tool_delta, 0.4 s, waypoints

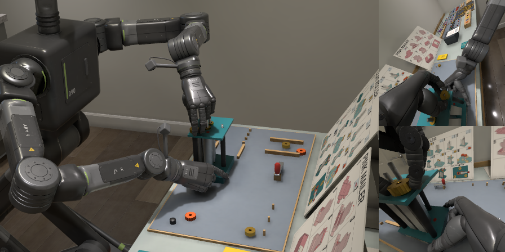R 6 795 1272, 24 64 73, 95 0 -32, 67, tips 15 -9 124, 15 101 125, 6 45 63, -10 43 56, -22 42 51. L -21 652 1289, 1 100 0, -32 0 95, 16, tips 13 -31 124, 24 -65 126, 6 -60 125, -10 -43 56, -22 -42 51. Base. Camera 821, -3 45 89, 100 6 0

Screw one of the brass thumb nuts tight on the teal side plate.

R500500501500500500485t500527503i501475504m500499501r500500500l501499500 L503501500500500461507t501505500i499495500m500495500r500500501l501501500 B500500500
